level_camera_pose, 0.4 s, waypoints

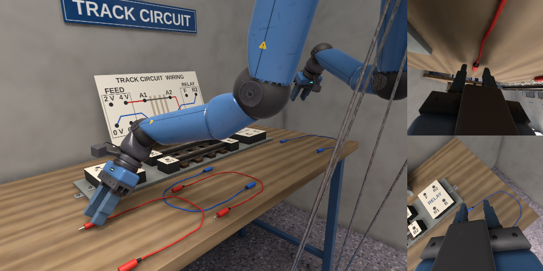R 407 131 1099, -12 77 63, 98 0 19, 38. L -261 316 509, -49 75 -45, 68 0 -74, 38. Base. Camera 342, -1 26 97, 100 4 0
R602533525488577563598500519038 L435579377451575455568500426038 B500500500

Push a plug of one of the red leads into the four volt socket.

L435580377451575455568500426038
